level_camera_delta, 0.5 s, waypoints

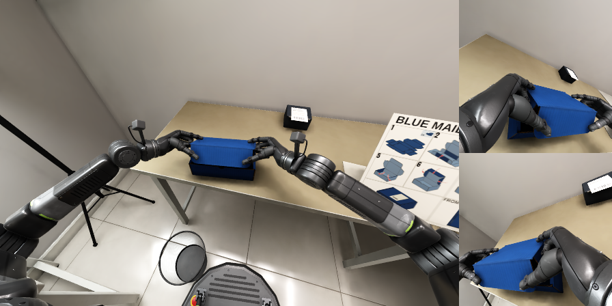R 64 393 375, -88 41 22, 27 6 96, 68, tips 16 -13 123, 15 97 126, 7 44 75, -10 40 66, -21 39 59. L -119 391 397, 91 41 -1, 1 -6 -100, 66, tips 16 12 123, 15 -95 127, 6 -43 74, -10 -41 66, -21 -40 59. Base. Head 6 41. Camera 1313, -1 74 68, 100 1 0

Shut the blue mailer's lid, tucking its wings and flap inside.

R501503506507502499482t499513503i500492502m500500496r500500496l500500497 L501503507508498500474t499485504i500505501m500500496r500500496l501500497 B500500500
